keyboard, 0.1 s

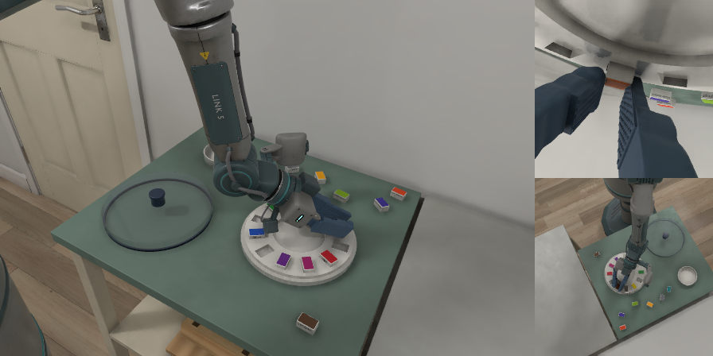R 168 517 558, 82 56 12, -13 -1 99, 18. Base. Camera 1336, 3 60 80, 100 -4 0

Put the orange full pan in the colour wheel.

> z15
